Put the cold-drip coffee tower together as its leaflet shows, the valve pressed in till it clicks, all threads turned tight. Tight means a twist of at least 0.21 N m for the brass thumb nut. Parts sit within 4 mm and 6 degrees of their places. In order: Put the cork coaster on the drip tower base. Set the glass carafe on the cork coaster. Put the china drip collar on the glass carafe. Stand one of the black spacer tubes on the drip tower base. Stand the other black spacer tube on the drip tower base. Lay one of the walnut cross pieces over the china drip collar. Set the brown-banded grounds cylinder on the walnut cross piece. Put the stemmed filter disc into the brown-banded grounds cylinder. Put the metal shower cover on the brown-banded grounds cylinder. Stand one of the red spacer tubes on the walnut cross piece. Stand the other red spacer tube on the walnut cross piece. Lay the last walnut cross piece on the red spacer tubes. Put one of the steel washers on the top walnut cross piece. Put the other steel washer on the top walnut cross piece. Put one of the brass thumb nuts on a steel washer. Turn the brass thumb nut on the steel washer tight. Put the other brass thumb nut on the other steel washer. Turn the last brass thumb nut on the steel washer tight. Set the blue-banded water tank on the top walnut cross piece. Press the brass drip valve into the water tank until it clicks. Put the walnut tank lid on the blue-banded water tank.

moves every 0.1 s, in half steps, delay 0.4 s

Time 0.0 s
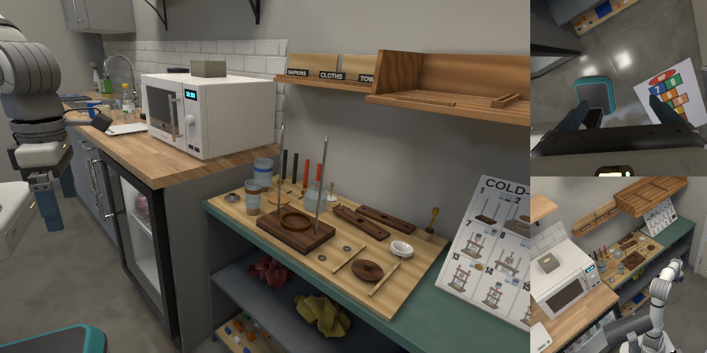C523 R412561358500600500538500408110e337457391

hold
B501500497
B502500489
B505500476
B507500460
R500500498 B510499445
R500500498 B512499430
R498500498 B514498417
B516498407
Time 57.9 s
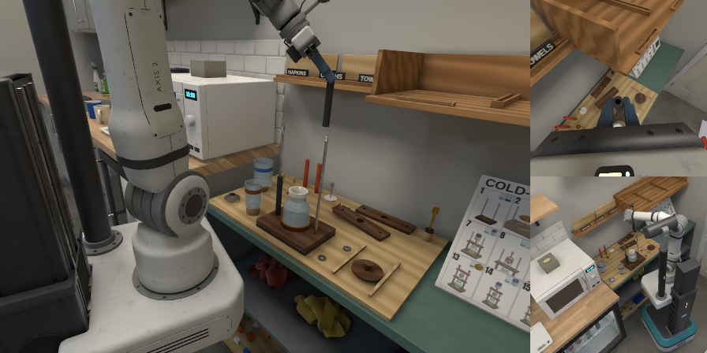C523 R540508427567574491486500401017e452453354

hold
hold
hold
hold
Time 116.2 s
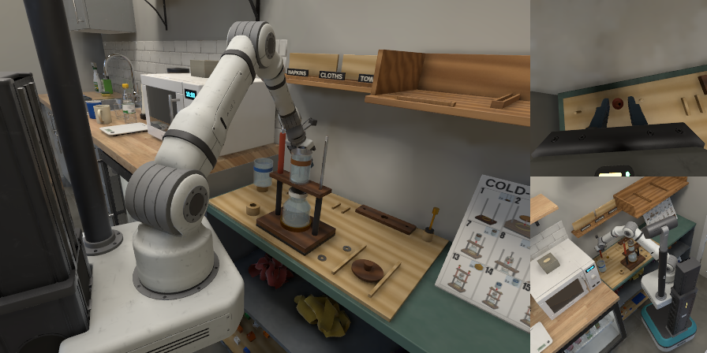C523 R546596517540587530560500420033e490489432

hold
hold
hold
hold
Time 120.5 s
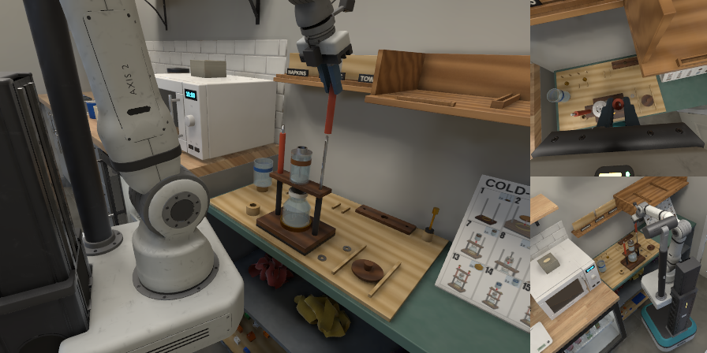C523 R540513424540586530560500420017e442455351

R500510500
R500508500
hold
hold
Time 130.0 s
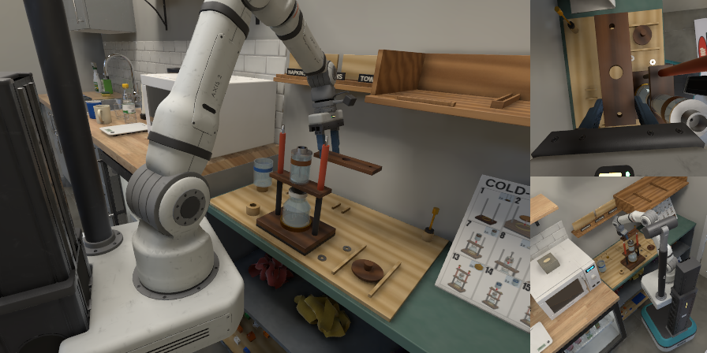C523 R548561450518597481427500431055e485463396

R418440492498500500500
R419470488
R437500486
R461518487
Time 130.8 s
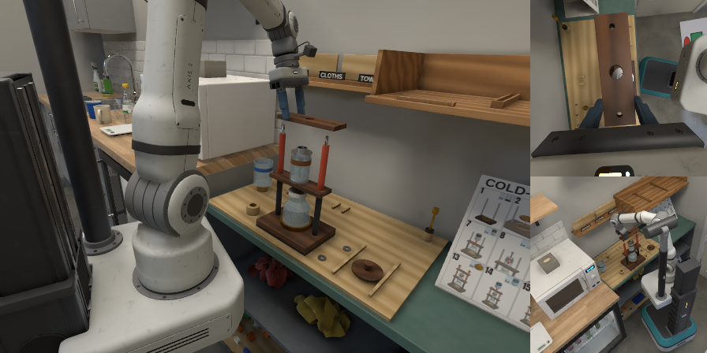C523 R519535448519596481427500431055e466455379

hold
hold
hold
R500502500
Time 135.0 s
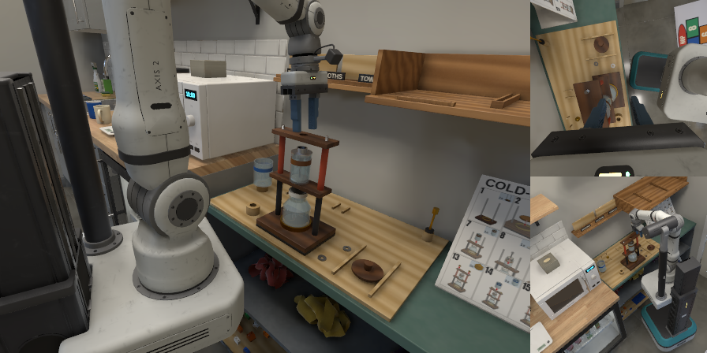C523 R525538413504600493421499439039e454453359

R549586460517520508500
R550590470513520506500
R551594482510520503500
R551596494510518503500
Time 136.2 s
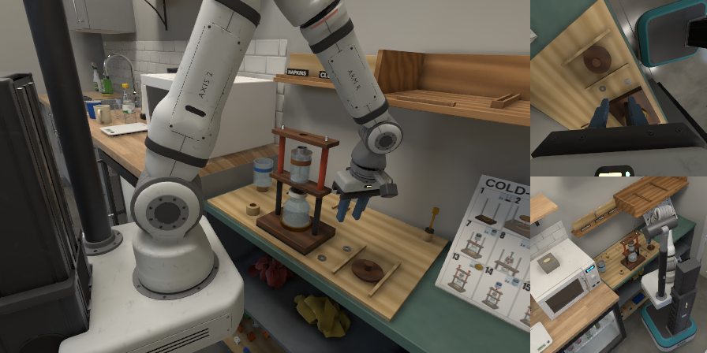C523 R553588399493598520404499472035e493460371

R518564549
R510550537
R506530521
R501510508
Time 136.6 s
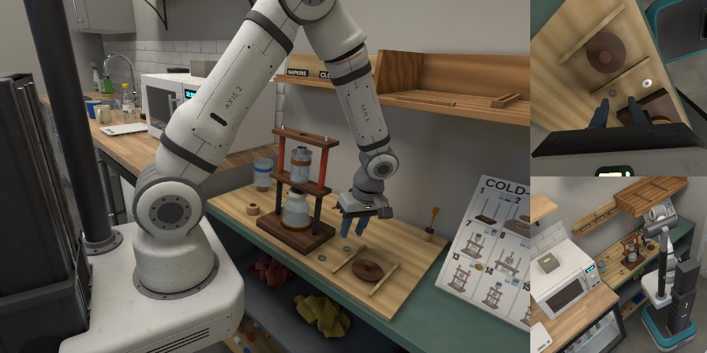C523 R560605409495598519403499476035e510470379

hold
hold
hold
hold
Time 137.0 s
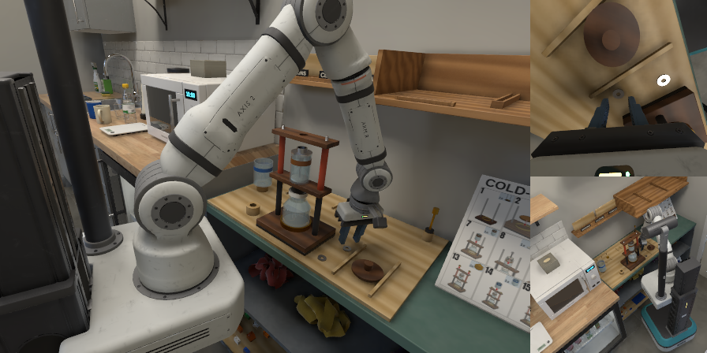C523 R562614415495598520403500477035e518477386

hold
R500516504500500502500
R499530508
R499536508
R499528506
R498516502
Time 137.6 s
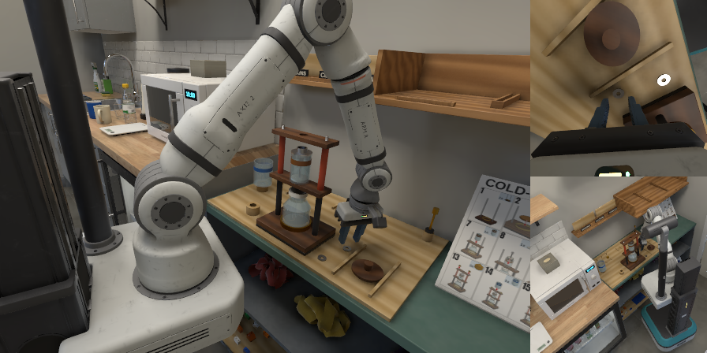C523 R562614415496598520403500477035e519478386

hold
hold
R500500500
R500500500500500500466
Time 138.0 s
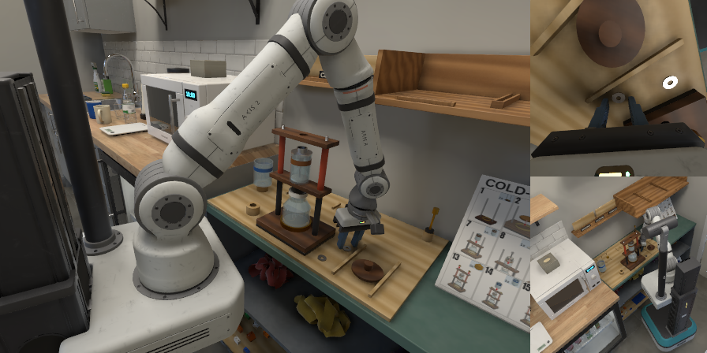C523 R561621417495598520403499477035e522482388

hold
hold
hold
hold
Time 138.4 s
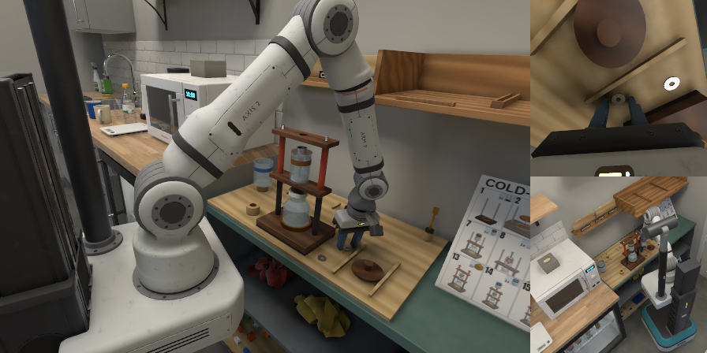C523 R561621417495598520403500477035e522482388

hold
hold
hold
R498480498
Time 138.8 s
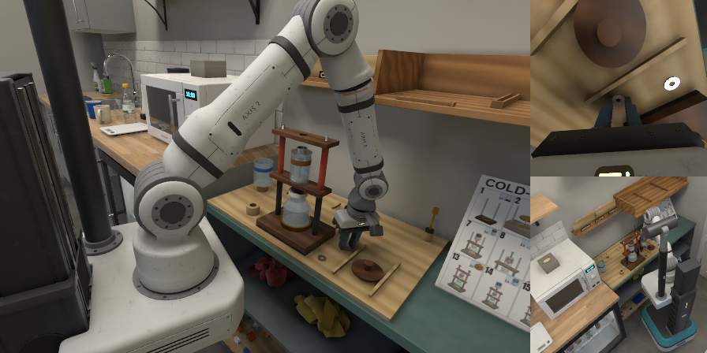C523 R561621417495598520403500477021e522481388

R497458492
R493432477
R490420463500498500500
R483410456504492500500
R475406455506486503500
R469402458508482503500
R464402461508478503500
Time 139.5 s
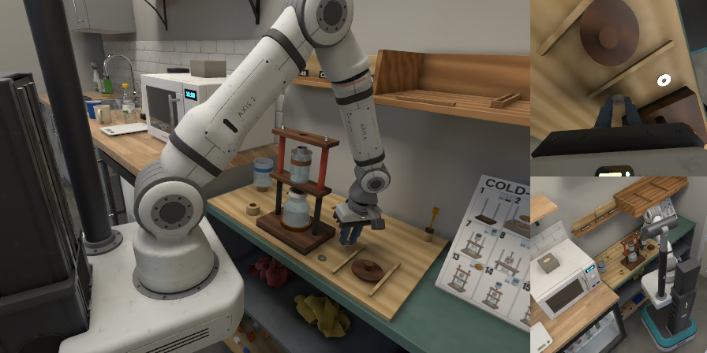C523 R561614415495598520403500477021e518477386

R459402469507476505500
R455402476507476505500
R451402486505474505500
R446402493504472502500
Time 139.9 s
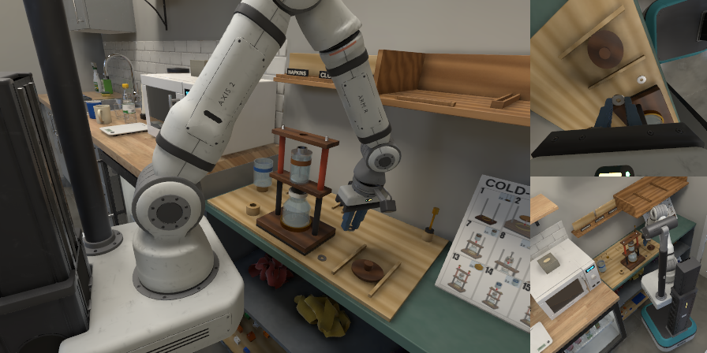C523 R557595406493597523405500469021e504466376

R443404505504472502500
R440406515502472502500
R438412529502470502500
R439416539500470502500
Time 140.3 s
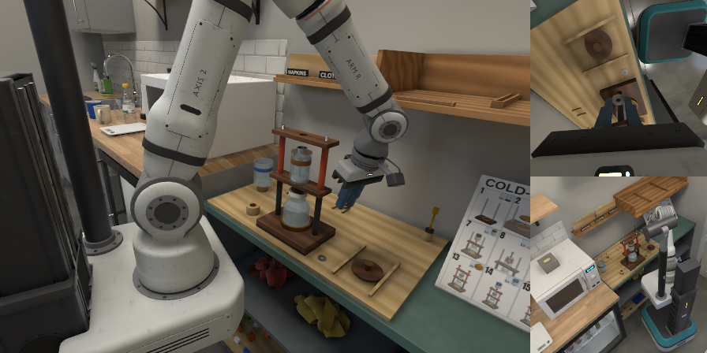C523 R547573401486595526412500452021e483456368

R439422551498470502500
R442428559498470500500
R445438572498470498500
R448446578497472496500
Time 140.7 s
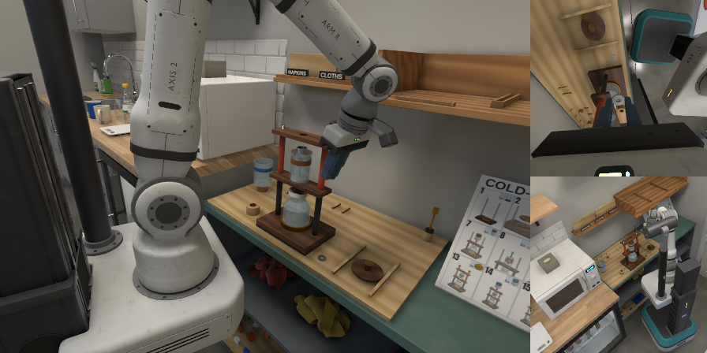C523 R536557403481595525422500438021e470454366

R453456589497472496500
R458464594497472496500
R466474601497474496500
R473484604497476494500
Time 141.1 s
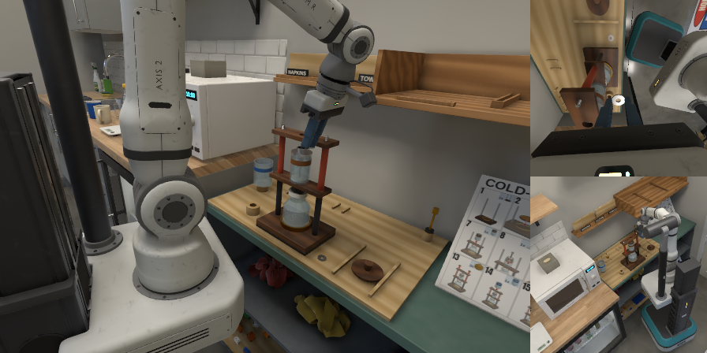C523 R524542414477596519436500423021e460453364

R482496599499482494500
R489508587500488496500
R496520564500494498500
R499526540
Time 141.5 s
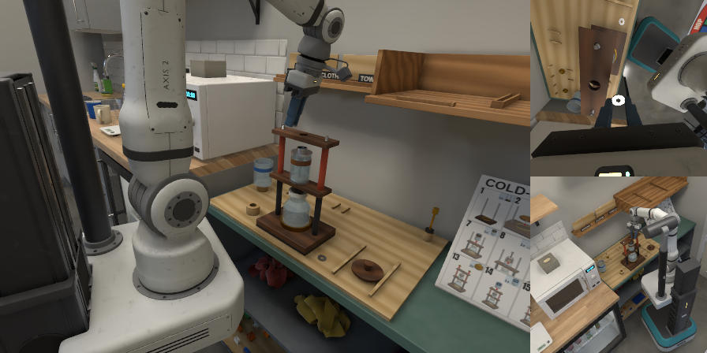C523 R516534432478597511452499412021e461453365

R500520518
hold
hold
hold
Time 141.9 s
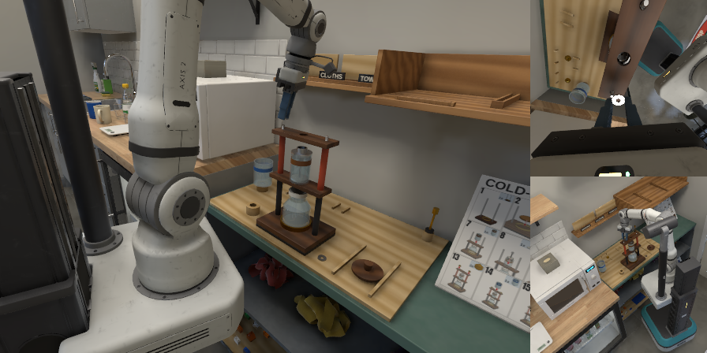C523 R513535449481598508461499408021e467454374

hold
hold
hold
R500502502
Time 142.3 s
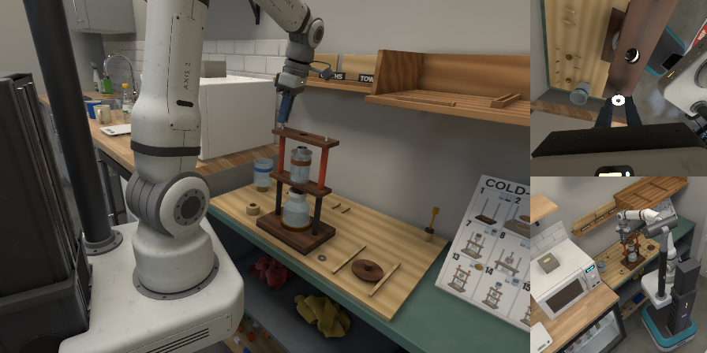C523 R512538451481598508461500408021e468454376

R500506502
R500508502
R500510500
R500510500
R500510500
R500510500
R500510500
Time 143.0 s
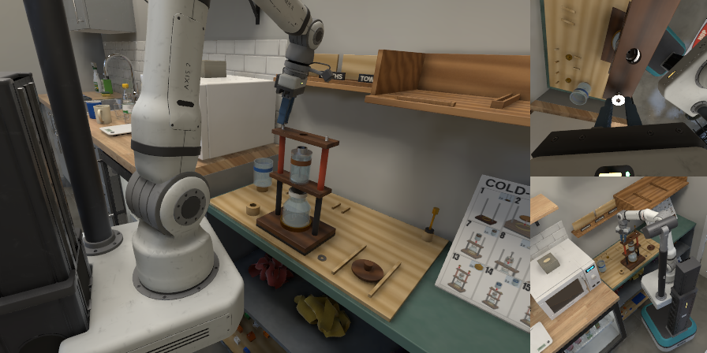C523 R512539451481598508461500408021e468455376

R500510500
R500510500
R500508500
hold
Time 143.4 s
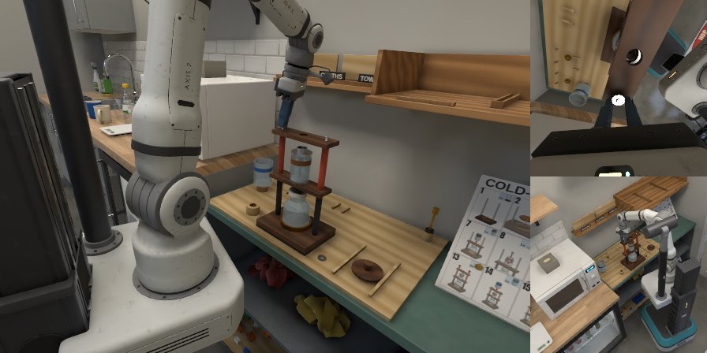C523 R512541451481598508461500408021e469455377

hold
R500502500500500500514
hold
hold
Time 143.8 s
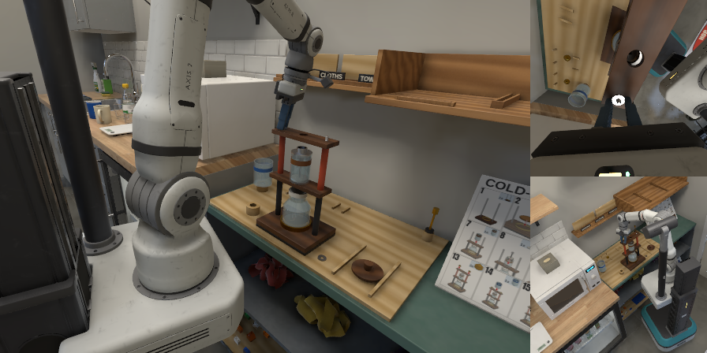C523 R512543451481598508461500408021e469455377

hold
hold
hold
R502480484
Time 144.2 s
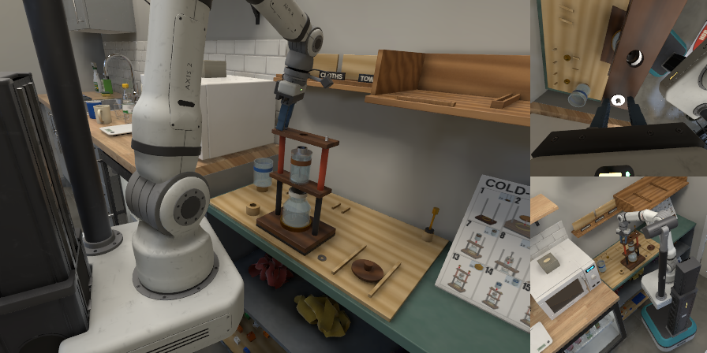C523 R512543451481598508461500408035e469455377

R507462463
R512458431
R520472406
R525492394500502502500
R527508392500504502500
R529524395502504504500
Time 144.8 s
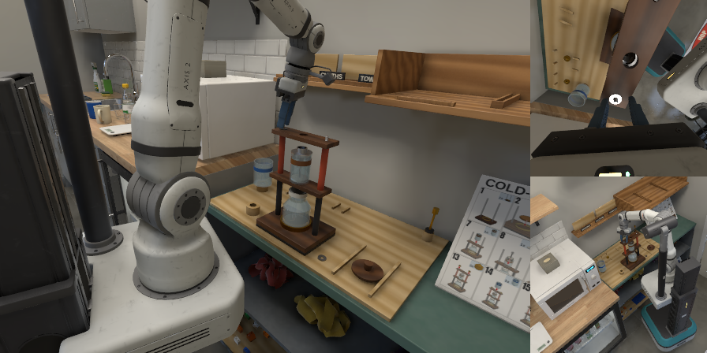C523 R513539448481598508461500408035e467454374

R530536399502504504500
R534550405501502506500
R535562414501500506500
R535574424501496506500
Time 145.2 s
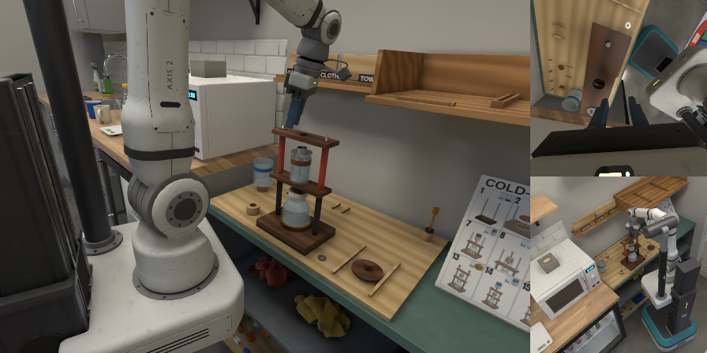C523 R518537429480598509460500409035e461453365

R536584434501494506500
R537594448501490506500
R537600460501486506500
R535604474501484506500
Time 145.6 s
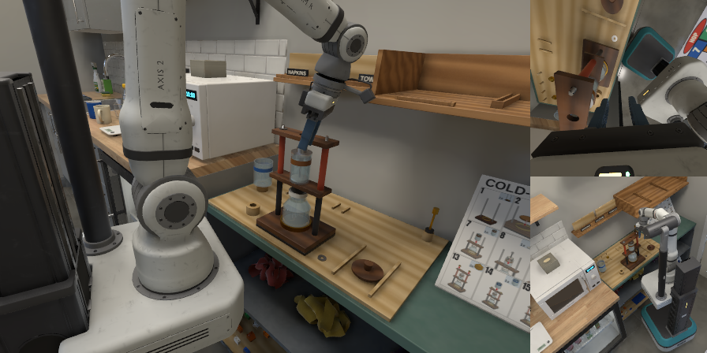C523 R525546410476596511458500409035e462453364

R532606486502482504500
R531608498502478504500
R528608505502476504500
R527608513502474504500
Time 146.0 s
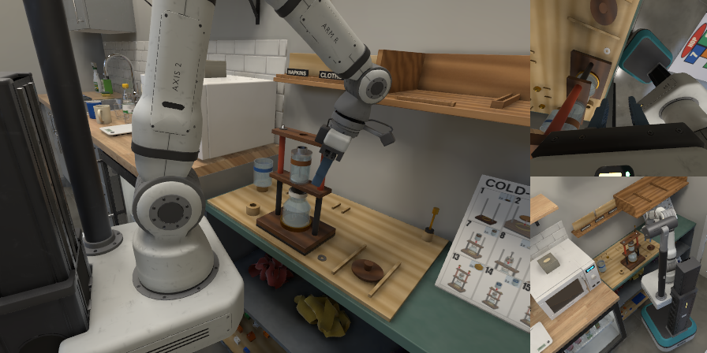C523 R533566398470595511465500406035e481456370

R524606519500474502500
R519600524500476502500
R515594526500480502500
R509580523
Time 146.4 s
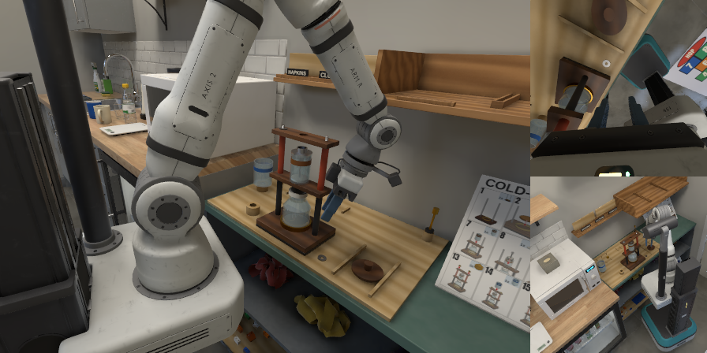C523 R538585397465593508478500403035e497462374

R504562521
R499534512
hold
hold
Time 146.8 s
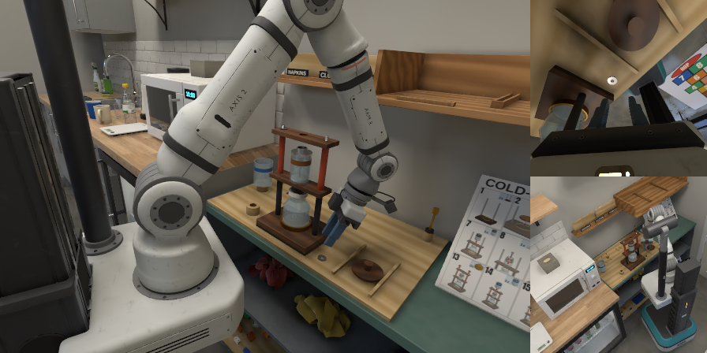C523 R542608403462592501496499400035e518477385

hold
hold
hold
hold
